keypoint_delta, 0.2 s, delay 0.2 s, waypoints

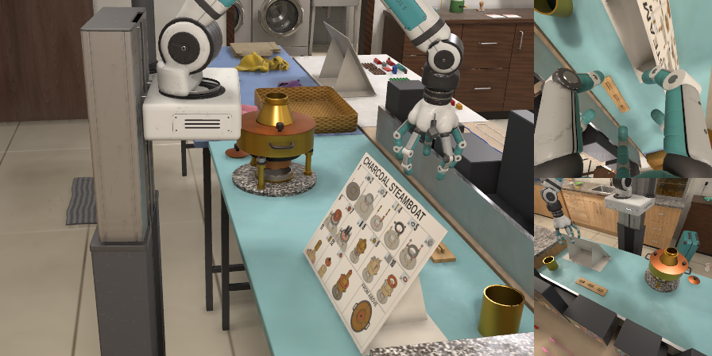R 363 547 1387, -2 99 13, -37 -13 92, 96, tips 0 -56 147, 53 -17 147, 33 46 147, -33 45 147, -53 -17 147. Base. Camera 847, 1 39 92, 100 -2 0

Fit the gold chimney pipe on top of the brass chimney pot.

R562535409520495491485507486t500499500i500500500m499500500r500500500l500500500 B500500500
